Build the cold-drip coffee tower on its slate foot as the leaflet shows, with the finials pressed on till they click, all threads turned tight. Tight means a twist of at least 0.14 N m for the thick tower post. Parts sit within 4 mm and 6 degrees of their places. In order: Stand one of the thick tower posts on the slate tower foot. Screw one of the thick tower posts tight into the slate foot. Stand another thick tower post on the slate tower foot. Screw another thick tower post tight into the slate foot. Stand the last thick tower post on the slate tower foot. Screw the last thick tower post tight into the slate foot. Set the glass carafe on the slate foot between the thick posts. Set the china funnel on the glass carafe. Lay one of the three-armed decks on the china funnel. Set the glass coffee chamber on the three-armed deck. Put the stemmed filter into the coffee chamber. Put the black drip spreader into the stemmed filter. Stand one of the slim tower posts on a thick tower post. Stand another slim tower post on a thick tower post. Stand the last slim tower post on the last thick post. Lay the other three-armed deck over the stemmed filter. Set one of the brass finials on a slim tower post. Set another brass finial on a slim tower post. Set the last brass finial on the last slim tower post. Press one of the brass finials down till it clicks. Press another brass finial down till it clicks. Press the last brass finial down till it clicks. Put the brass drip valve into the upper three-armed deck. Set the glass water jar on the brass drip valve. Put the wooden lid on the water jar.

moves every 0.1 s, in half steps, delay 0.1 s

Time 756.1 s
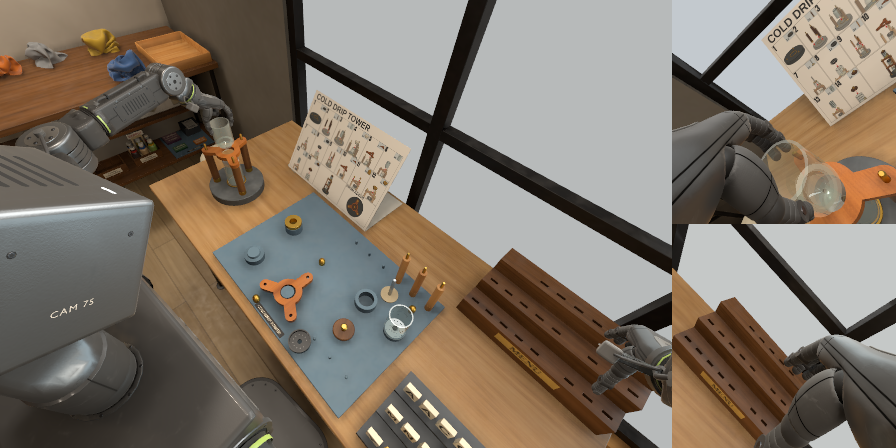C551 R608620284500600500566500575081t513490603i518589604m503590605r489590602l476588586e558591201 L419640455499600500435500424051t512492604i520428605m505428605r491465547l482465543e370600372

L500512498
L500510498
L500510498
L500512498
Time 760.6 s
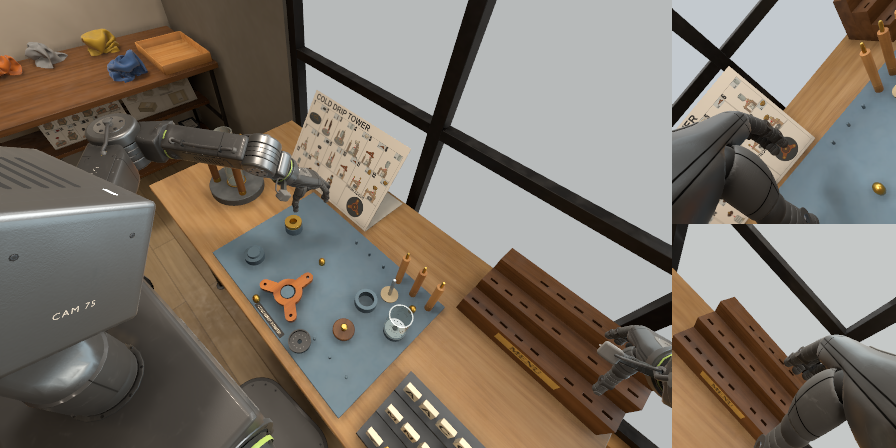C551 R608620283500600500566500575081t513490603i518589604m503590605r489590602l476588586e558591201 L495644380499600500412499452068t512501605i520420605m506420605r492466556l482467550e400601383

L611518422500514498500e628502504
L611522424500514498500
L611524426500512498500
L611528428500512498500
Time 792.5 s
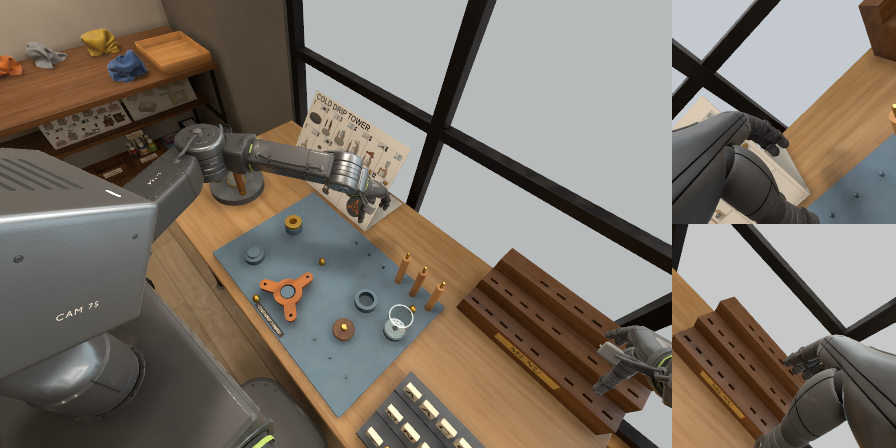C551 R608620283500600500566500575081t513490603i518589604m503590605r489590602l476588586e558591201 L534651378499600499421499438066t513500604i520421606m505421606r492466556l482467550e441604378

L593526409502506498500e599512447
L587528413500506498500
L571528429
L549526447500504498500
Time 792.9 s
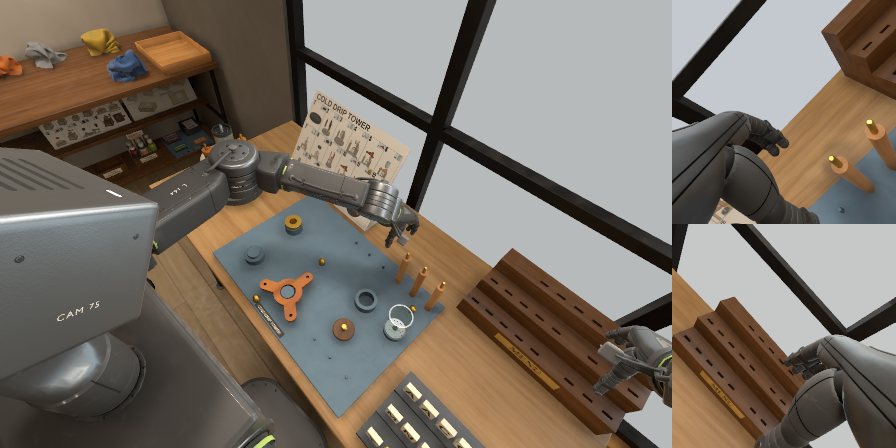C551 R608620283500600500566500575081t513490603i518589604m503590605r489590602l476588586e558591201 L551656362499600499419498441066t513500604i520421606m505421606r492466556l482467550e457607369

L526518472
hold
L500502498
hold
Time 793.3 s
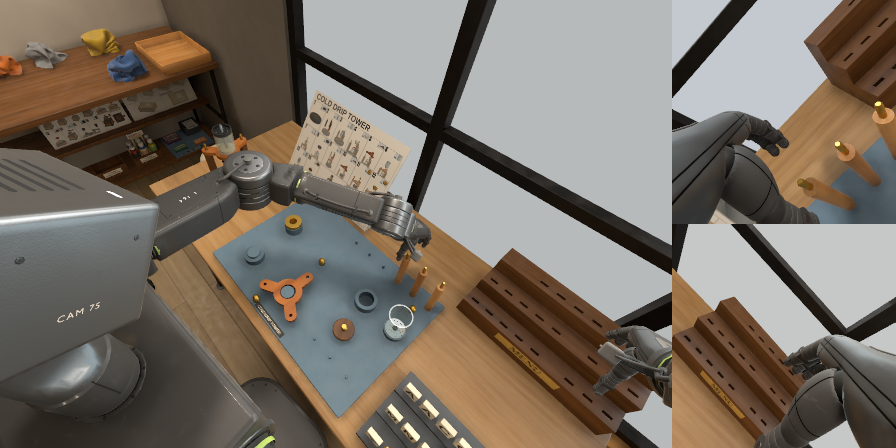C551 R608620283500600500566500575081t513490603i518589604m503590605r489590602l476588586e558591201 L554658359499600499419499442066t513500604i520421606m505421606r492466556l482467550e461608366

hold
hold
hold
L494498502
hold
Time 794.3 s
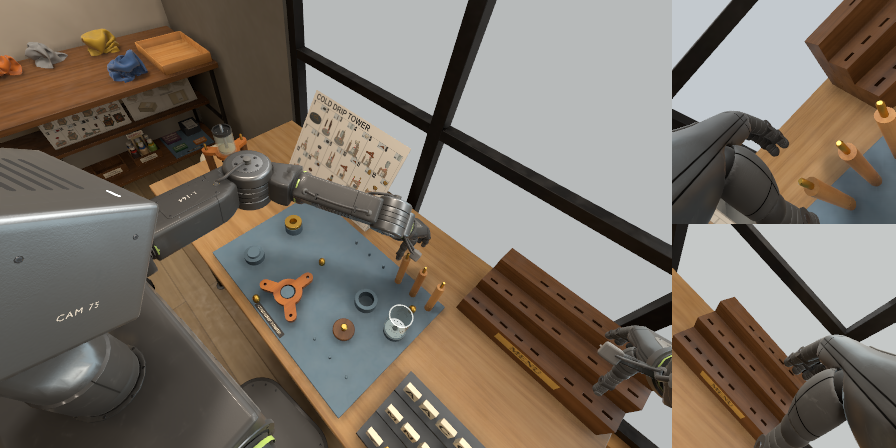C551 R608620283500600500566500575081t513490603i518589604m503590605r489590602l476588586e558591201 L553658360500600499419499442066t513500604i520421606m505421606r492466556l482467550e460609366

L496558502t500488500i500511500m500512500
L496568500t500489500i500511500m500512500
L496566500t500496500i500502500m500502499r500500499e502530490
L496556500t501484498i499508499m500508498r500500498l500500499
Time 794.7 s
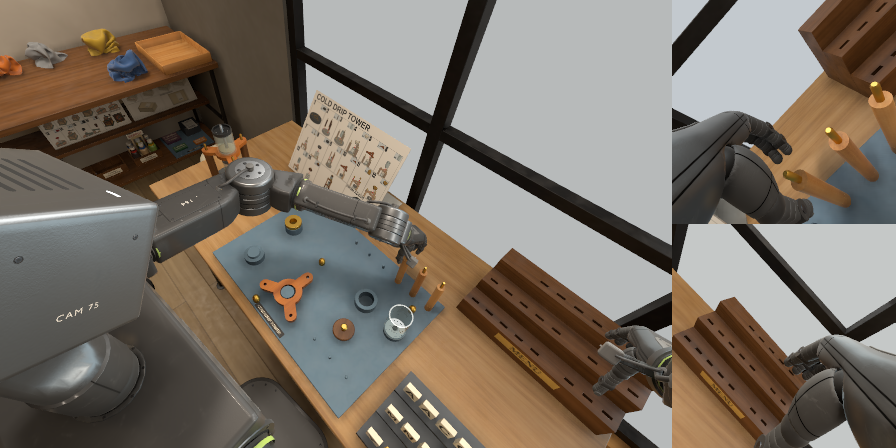C551 R608620283500600500566500575081t513490603i518589604m503590605r489590602l476588586e558591201 L553668360499600499419499442040t513487605i520434606m505435606r492466556l482467550e461615365

L496534500t500499500i500504500m500503500r499500500l500500501
Lt500495499i500505499m500504499l500500501
Lt499504501i501500500m500500501r500500501l500500501
hold
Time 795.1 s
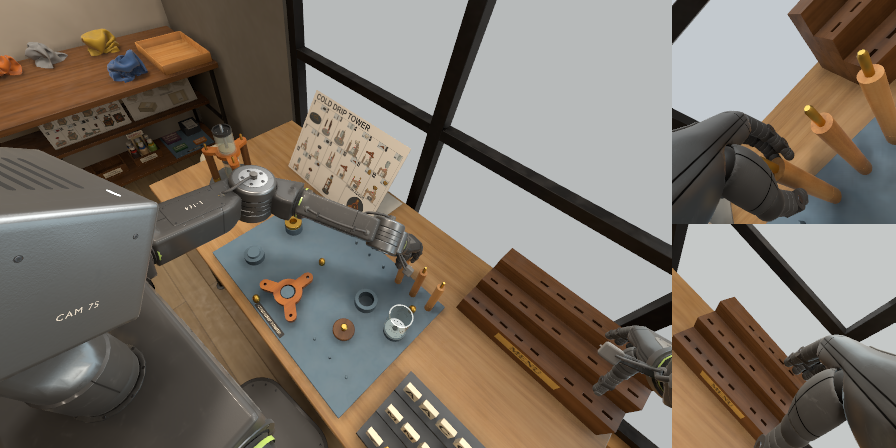C551 R608620283500600500566500575081t513490603i518589604m503590605r489590602l476588586e558591201 L553674360499600499419499442031t513482605i520439605m505439605r492466556l482467550e461616364

hold
Lt500495500i500504500m500505500
Lt500494500
Lt500494500i500504500m500505500
Lt500495500i500504500m500505500
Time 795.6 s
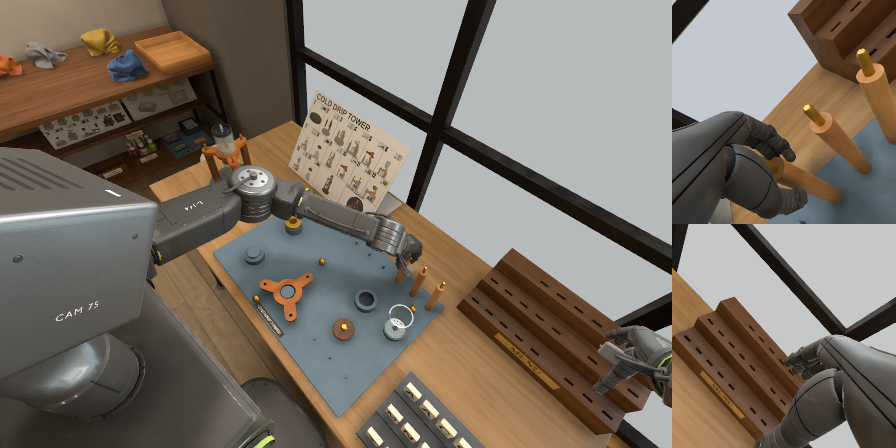C551 R608620283500600500566500575081t513490603i518589604m503590605r489590602l476588586e558591201 L553674360500600499419499442022t513478605i520442605m505443605r492466556l482467550e461616364

Lt500495500i500504500m500505500
Lt500495500i500504500m500505500
Lt500495500i500504500m500505500
Lt500500499i500505500m500500499
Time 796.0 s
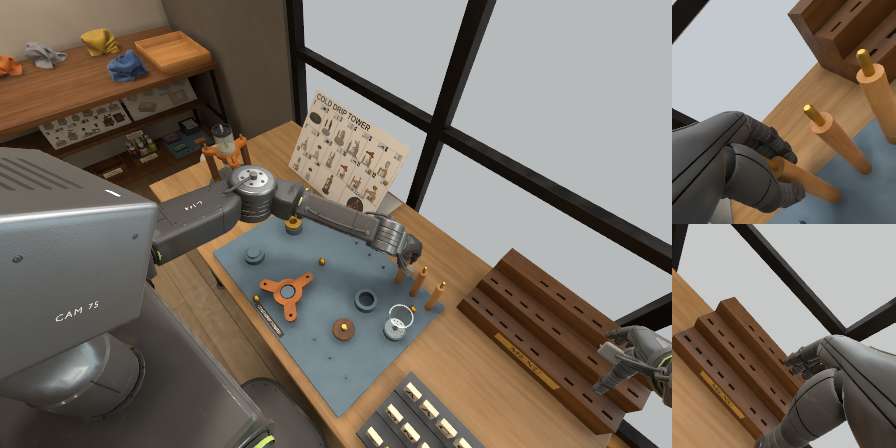C551 R608620283500600500566500575081t513490603i518589604m503590605r489590602l476588586e558591201 L553674360500600499419499442015t513475605i520446605m505448606r492466556l482467550e461616364

Lt500495499i499501500m500502499
Lt501489497i499502499m500504498r500500498l500500499
Lt501484496i499503499m500506498l500500498
Lt501488497r500500497l501500498
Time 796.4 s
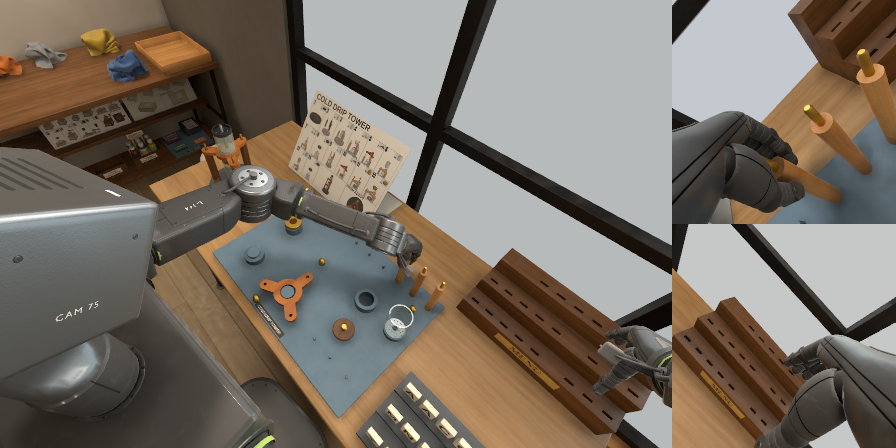C551 R608620283500600500566500575081t513490603i518589604m503590605r489590602l476588586e558591201 L553674360500600499419499442013t513473605i520446606m505447605r492466554l482467549e461616364

Lt501490497l501500498
Li499505498r500500498l501500498
L496488500t501490497r500500498l500500498
L496468500
L488442508502498500500t501489496r500500498l500500498
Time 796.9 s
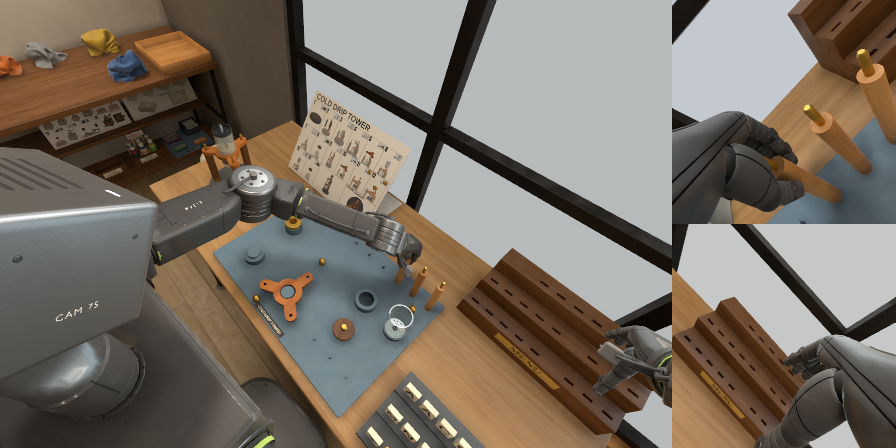C551 R608620283500600500566500575081t513490603i518589604m503590605r489590602l476588586e558591201 L553673360500600499419499442013t513473605i520447605m505448605r492466551l482467546e461616364

L472422520502496500500t501488496r500500498
L451414541500492500500i499505498r500500498l500500498
L429418559500488500500t501487496i499506498m500507497r500499498e441456549
L415428573500486500500t501486496i499507498m500508497l500499499e423456553
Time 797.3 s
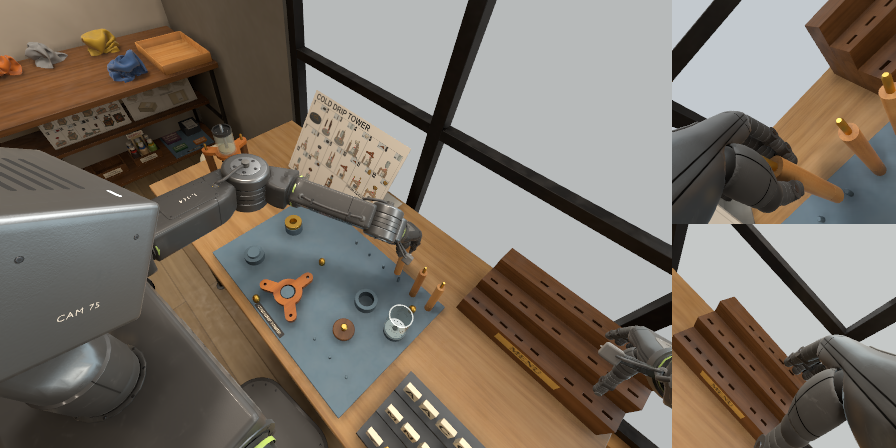C551 R608620283500600500566500575081t513490603i518589604m503590605r489590602l476588586e558591201 L548661364500600500420500439013t513473605i520447605m505448605r492467549l482467545e454609371

L405442581500484500500l500499499
L401450583498484500500r499499499
L399456585498484502500l500499499e409466539
Re502496504 L399460587498484502500e408456531
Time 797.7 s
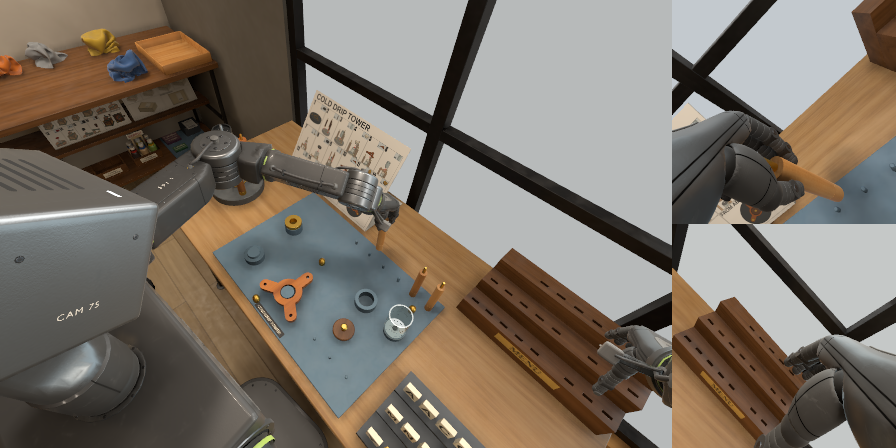C551 R608620283500600500566500575081t513490603i518589604m503590605r489590602l476588586e558591201 L532651378501600500426501432013t513473605i520447605m506448605r492465548l482466543e438603379

L399464587500484502500e410460525
L397466587500484502500t501486495r500499499e410472519
L397466587500484502500
L397468587500482500500
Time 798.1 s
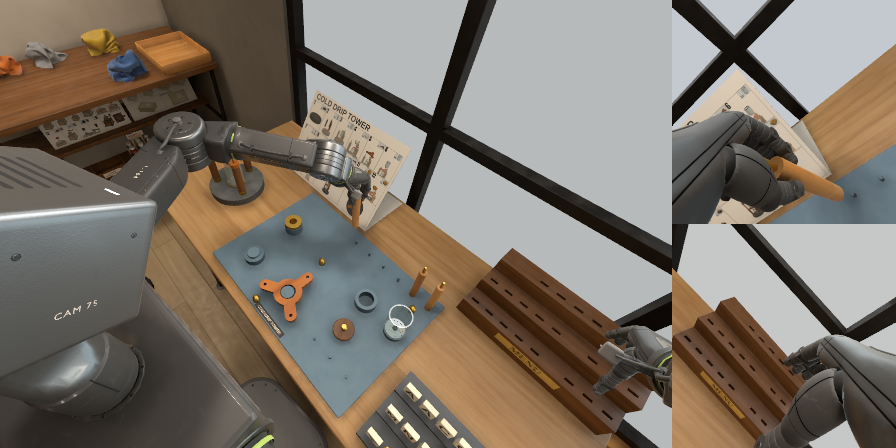C551 R608620283500600500566500575081t513490603i518589604m503590605r489590602l476588586e558591201 L515645393500600500433500426013t513473605i520447605m506448605r491465547l482465543e421598383

L397466587500482500500
L397468587500484500500
L397466587500484500500e426488497
L399466587500484500500e428486493
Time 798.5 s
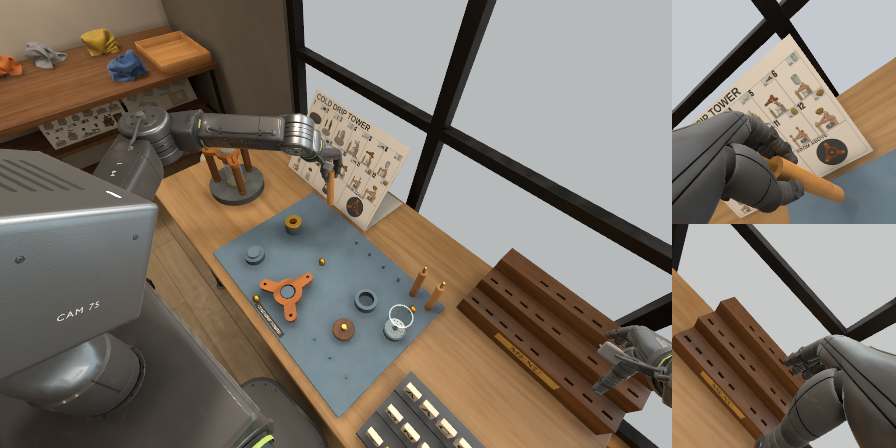C551 R608620283500600500566500575081t513490603i518589604m503590605r489590602l476588586e558591201 L496638411500600500442500419013t513473605i520447605m506448605r491464547l482465543e406597384

L399466587500484502500
L399468585500484502500
L399466587500484502500
L399468587500482500500
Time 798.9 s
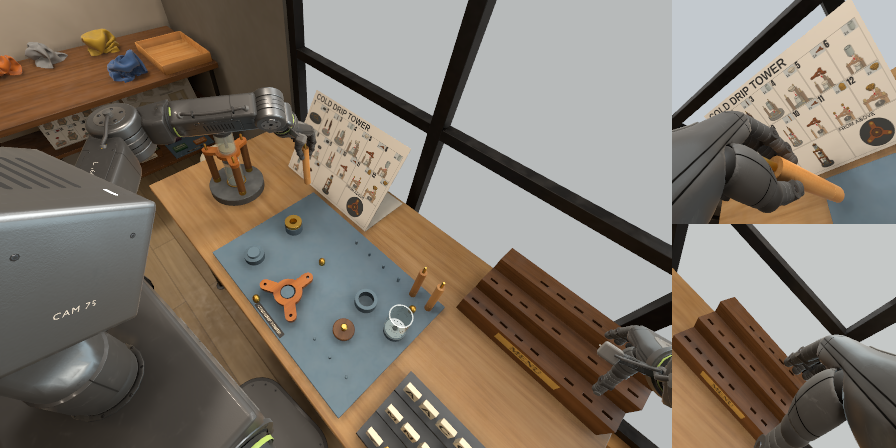C551 R608620283500600500566500575081t513490603i518589604m503590605r489590602l476588586e558591201 L481633424500600500449500414013t513473605i520447605m506448605r491464547l482465543e394595382

L399468585500482500500
L399468585502484500500e468490490
L399468585502484500500
L399466585502484500500
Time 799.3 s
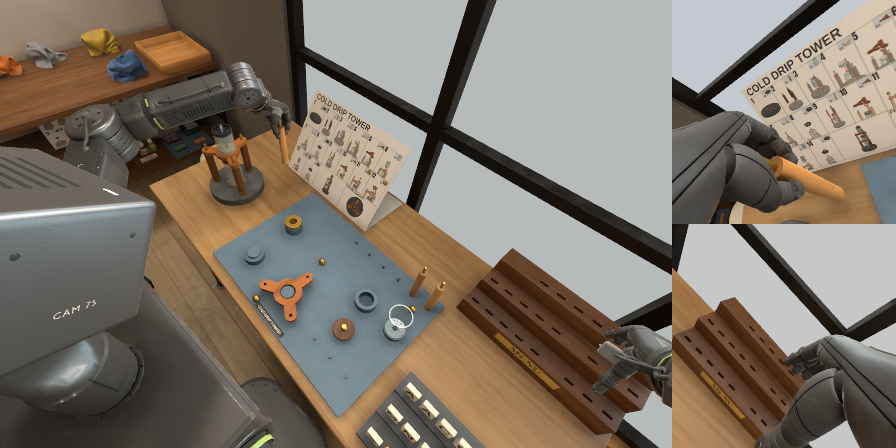C551 R608620283500600500566500575081t513490603i518589604m503590605r489590602l476588586e558591201 L463628439500600499458499409013t513473605i520447605m506448605r491464547l482465543e388594380

L399468585500484500500
L399472585502484502500
L399476587502482502500
L399484585502482502500
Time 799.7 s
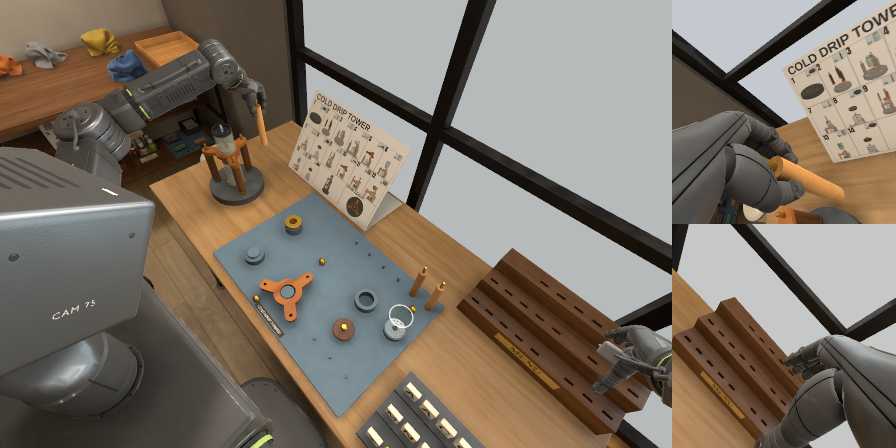C551 R608620283500600500566500575081t513490603i518589604m503590605r489590602l476588586e558591201 L446623455500600499466499406013t513473605i520447605m506448605r491464547l482465543e387593379

L401494585502482500500
L415510571502486500500
L439526553502490500500
L464530529502494502500
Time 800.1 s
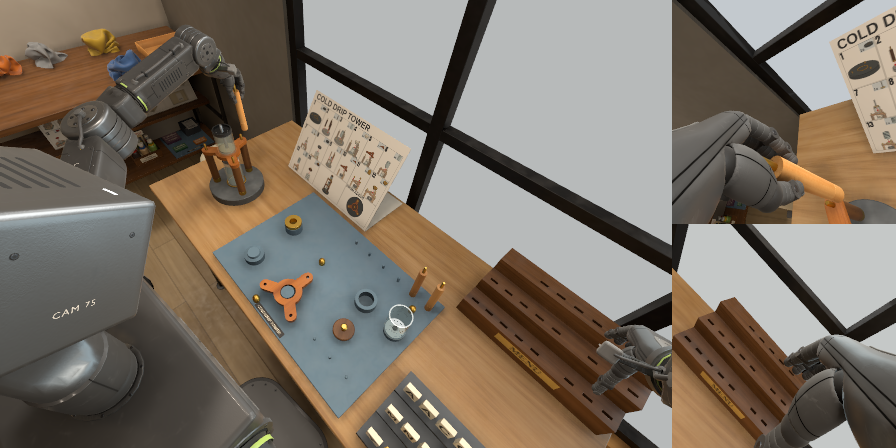C551 R608620284500600500566500575081t513490603i518589604m503590605r489590602l476588586e558591201 L429623469500600499476499403013t513473605i520447605m506448605r491464547l482465543e391594381

L484520512
hold
hold
hold
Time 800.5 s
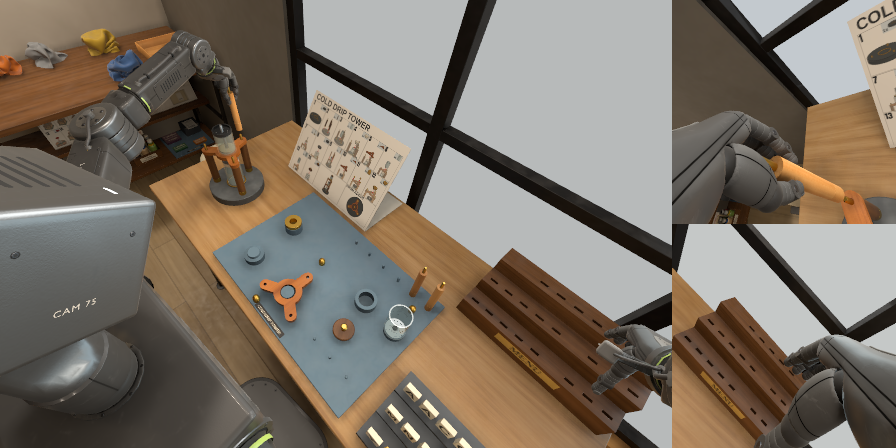C551 R608620284500600500566500575081t513490603i518589604m503590605r489590602l476588586e558591201 L426626472500600500478500403013t513473605i520447605m506448605r491464547l482465543e392595381

hold
hold
L500498496
L502498496
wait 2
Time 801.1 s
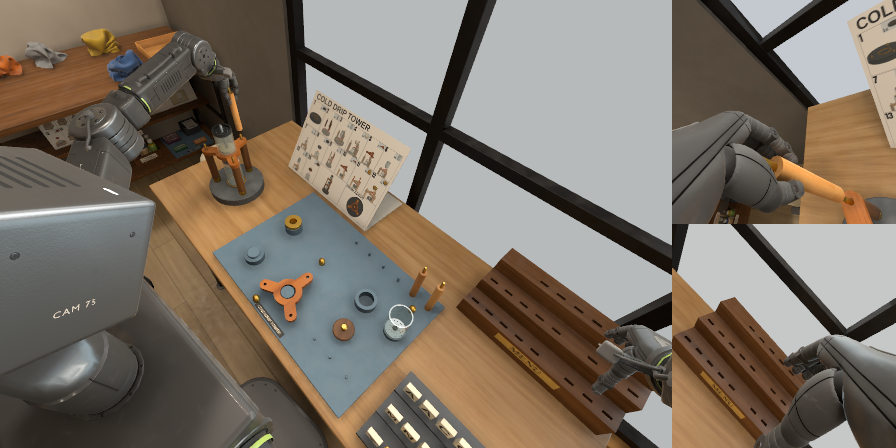C551 R608620284500600500566500575081t513490603i518589604m503590605r489590602l476588586e558591201 L427626472500600500478500403013t513473605i520447605m506448605r491464547l482465543e392595381

L500498496
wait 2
L498500496
L498502492
L498506490
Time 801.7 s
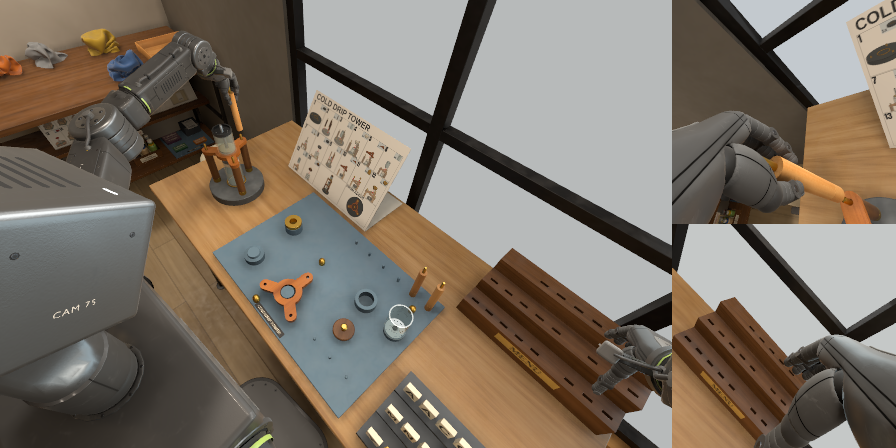C551 R608620284500600500566500575081t513490603i518589604m503590605r489590602l476588586e558591201 L427626472500600500477500403013t513473605i520447605m506448605r491464547l482465543e391595381

L498508488
L498508490
L498506492
L498506496
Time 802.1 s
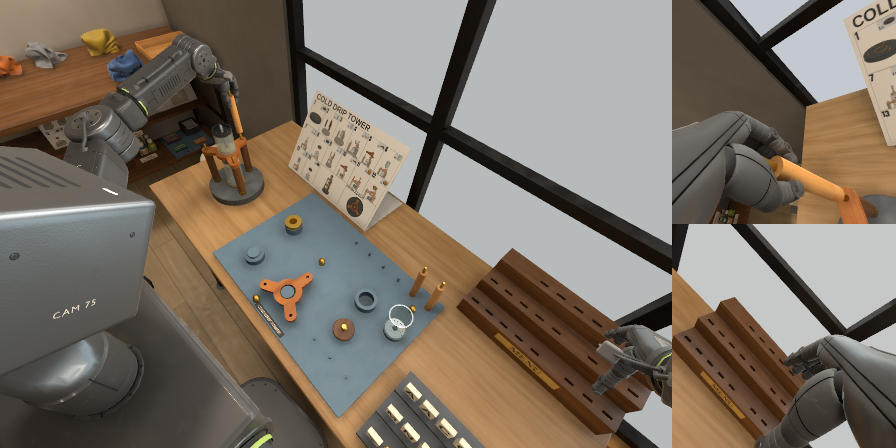C551 R608620283500600500566500575081t513490603i518589604m503590605r489590602l476588586e558591201 L427628470500600500478500403013t513473605i520447605m506448605r491464547l482465543e389596380

L498508496
L498510498
L500512496
L500512496
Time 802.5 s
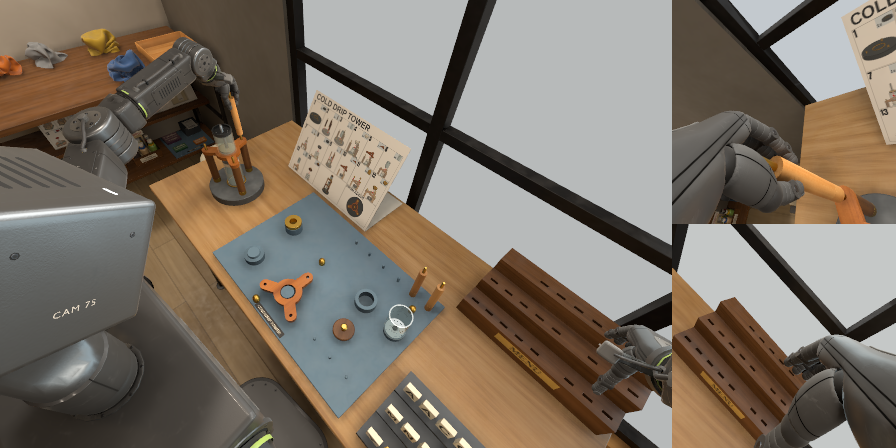C551 R608620284500600500566500575081t513490603i518589604m503590605r489590602l476588586e558591201 L427630470500600500478500403013t513473605i520447605m506448605r491464547l482465543e388596380

L500512496
L500512496
L500512496
L500512496
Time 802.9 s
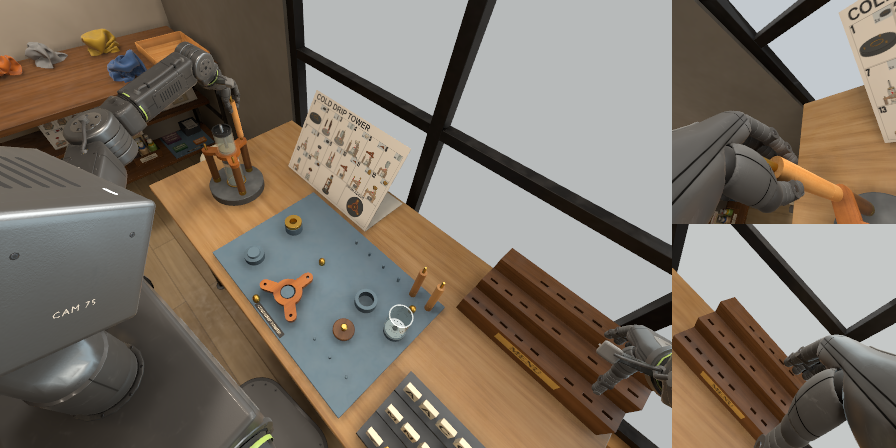C551 R608620284500600500566500575081t513490603i518589604m503590605r489590602l476588586e558591201 L427632470500600500477500403013t513473605i520447605m506448605r491464547l482465543e388597380

L500512496
L502512496
L502512496
L502508496
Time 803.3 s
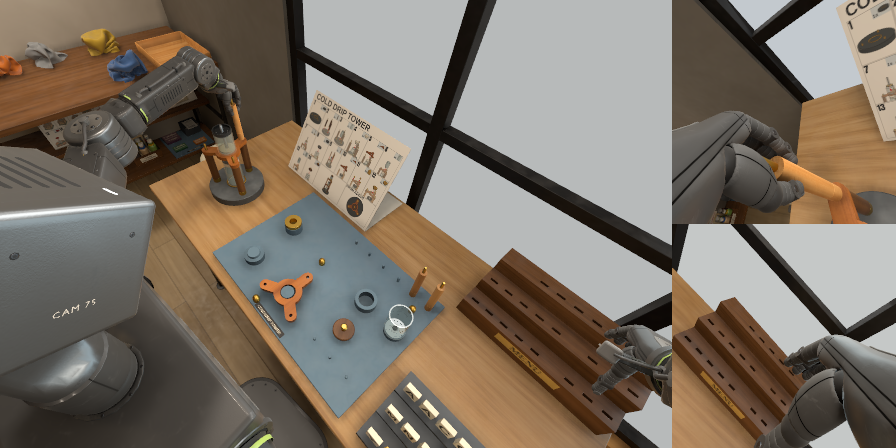C551 R608620284500600500566500575081t513490603i518589604m503590605r489590602l476588586e558591201 L427635469500600500478500403013t513473605i520447605m506448605r491464547l482465543e388598380

L500504496
L498498498
hold
hold
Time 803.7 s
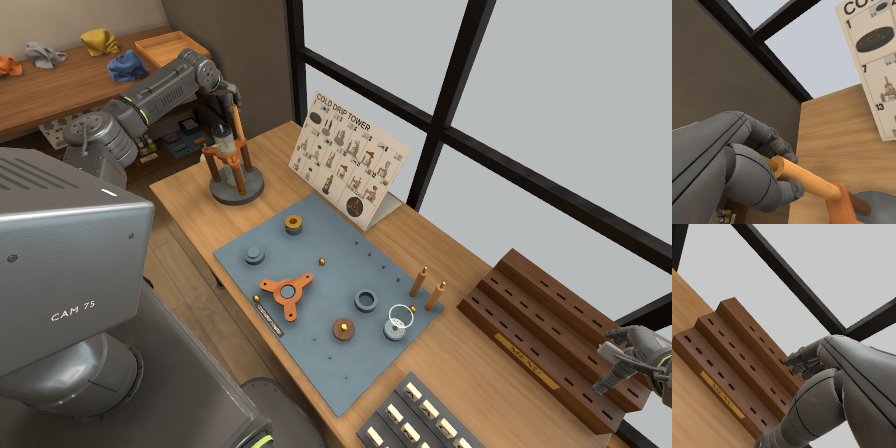C551 R608620283500600500566500575081t513490603i518589604m503590605r489590602l476588586e558591201 L427635469500600500478500403013t513473605i520447605m506448605r491464547l482465543e388598380

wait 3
Lt501493498i500503499m499504498
Lt500499500i500501500m500501500
Lt500501500i500499500m500499500
Lt500501500i500498500m501498500
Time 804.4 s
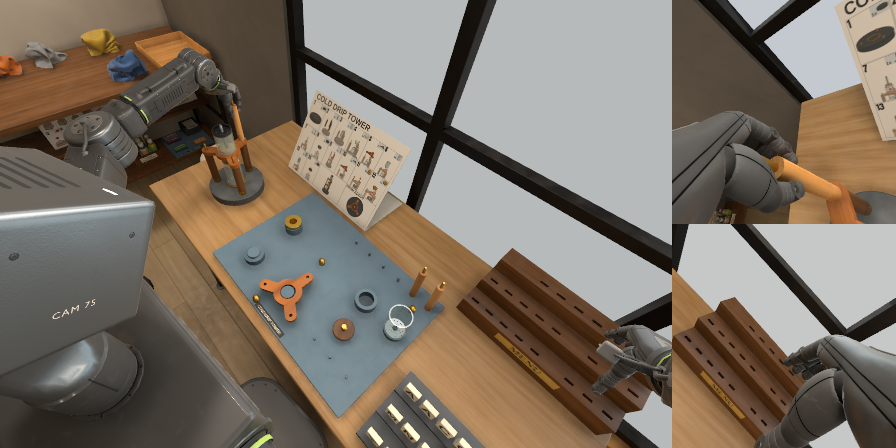C551 R608620283500600500566500575081t513490603i518589604m503590605r489590602l476588586e558591201 L427635469500600500478500403016t513475605i521446605m506447606r491464547l482465543e388598380

L500498498t500502500i500497500m500497500
L500494498t500502500i500497500m500497500
L498476496t500508500i500492500m500492500r500500502l500500502
L498456496i499494500r500501503l500501503
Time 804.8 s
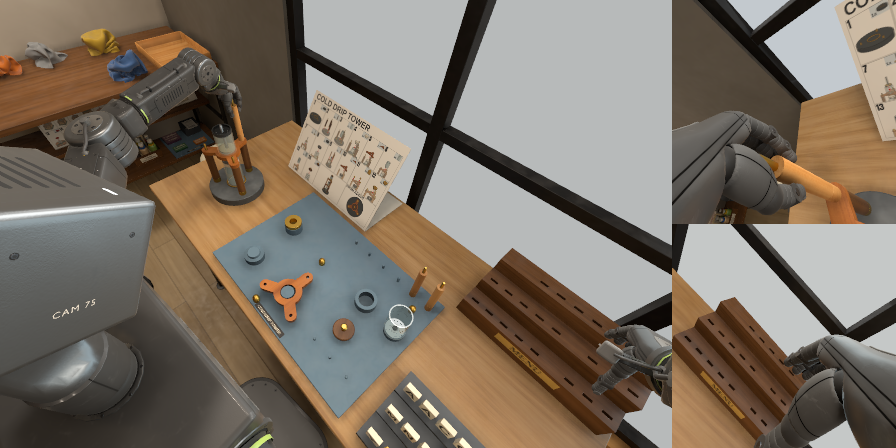C551 R608620284500600500566500575081t513490603i518589604m503590605r489590602l476588586e558591201 L427634469500600500478500403023t513478605i521442605m506443606r491464547l482465543e388598380

L502438494i499497500r500502506l500502505
L510430492500502500500
L532434476500506500500m499500500r500500503l500500502
L557448459500512500500r500500502l501500501
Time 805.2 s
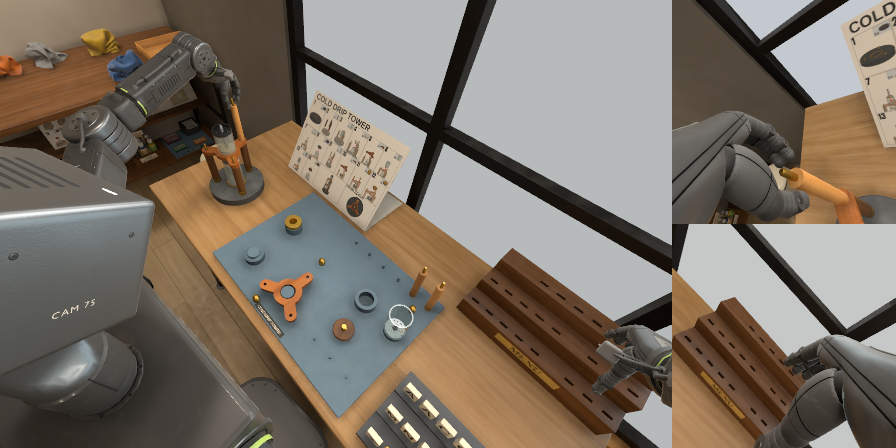C551 R608620283500600500566500575081t513490603i518589604m503590605r489590602l476588586e558591201 L429623468500600500476500403032t513483605i520439605m506438606r491466553l481467548e389594380

L581468441500518500500r500500502l501500501
L597486431500520500500l501501502
L603502425500522500500l500500501e502498500
L607512422498522500500r500500501l500500501
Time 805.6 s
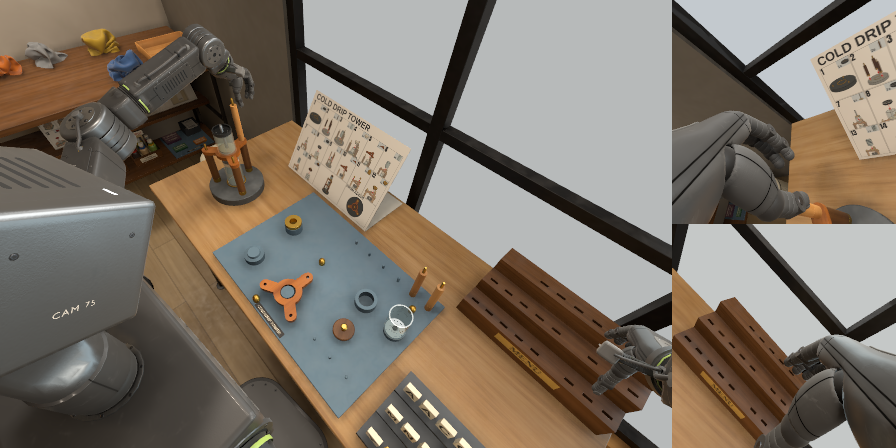C551 R608619283500600500566500575081t513490603i518589604m503590605r489590602l476588586e558591201 L445619457499600501466500406032t513483605i520439605m505438606r492466555l482467549e389594380

L605520423498522498500
L605524423498522498500
L605528423498522498500
L605528423498522500500
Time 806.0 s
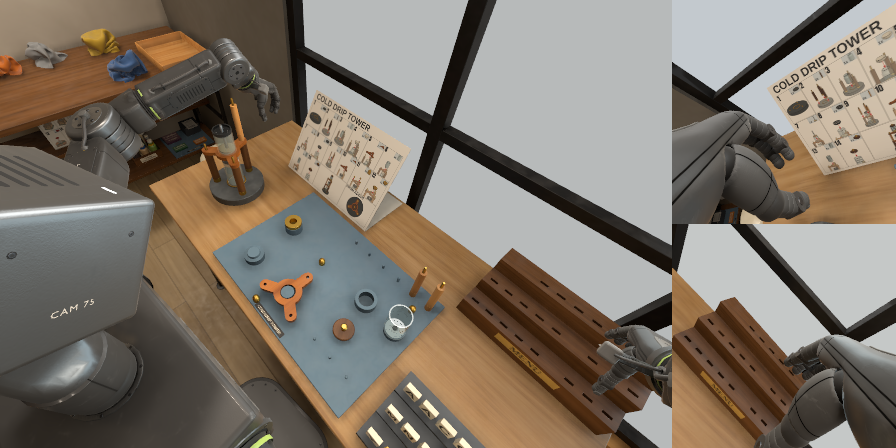C551 R608620283500600500566500575081t513490603i518589604m503590605r489590602l476588586e558591201 L464623444499600500454500411032t513483605i520439605m505438606r492466555l482467550e392595381

L603528423498522500500e542506509
L601530423500522500500e546502509
L599530421500522498500e550502509
L599528419500522498500e552504507
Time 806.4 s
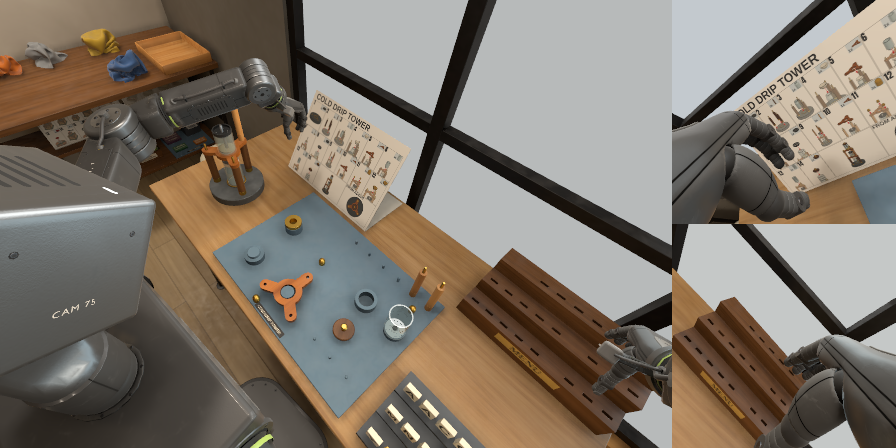C551 R608620283500600500566500575081t513490603i518589604m503590605r489590602l476588586e558591201 L484629429499600500441500419032t513483605i520439605m505438606r492466555l482467550e399596383

L597528417498522498500
L597528417498522500500
L595528415498522500500
L593528413500522498500
